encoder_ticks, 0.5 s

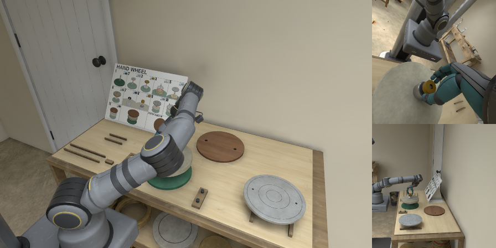R joints -119 -62 -95 77 -30 112 -118, 419 -79 151, 0 0 -100, -77 64 0, 39, tips 13 14 104, 18 65 105, 4 65 105. Torso joints 451. Base. Camera -189 -417 701, 77 33 -55, 41 -91 2
696,1339,971,2919,1706,3326,704,39,13,14,104,18,65,105,4,65,105,451,0,0,2048

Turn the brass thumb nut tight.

752,1353,974,2956,1751,3244,812,25,13,17,104,18,55,105,4,56,105,451,0,0,2048
